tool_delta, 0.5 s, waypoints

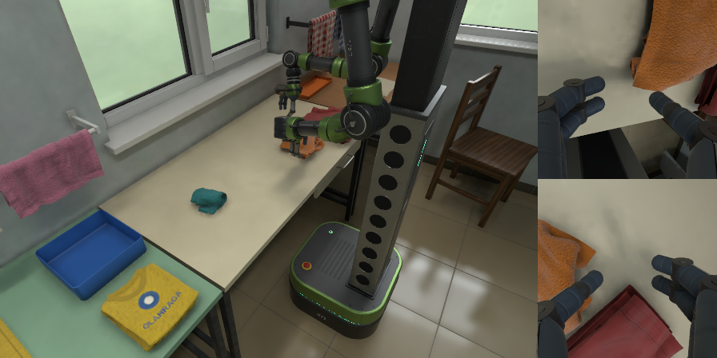R 61 700 1400, -24 96 17, -33 -24 91, 49, tips 0 -34 146, 12 32 146, -12 32 147. L 116 741 1141, 19 91 37, 50 -41 76, 44, tips 0 31 145, 12 -30 146, -12 -30 146. Base. Camera 979, -2 62 78, 100 3 0

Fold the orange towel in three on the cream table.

R500500500500500500501t500500500i500500500m500500500 L481526543517506470504t500502500i500497500m500497500 B500500500
